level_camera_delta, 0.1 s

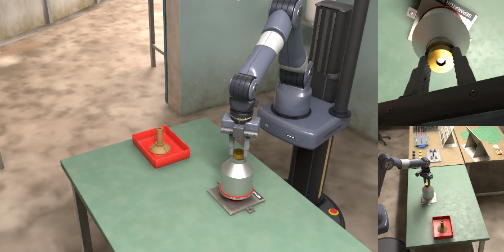R 158 810 1185, 0 100 0, 96 0 -27, 33. Camera 990, 0 52 86, 100 0 0

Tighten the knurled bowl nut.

R500501501500500500468
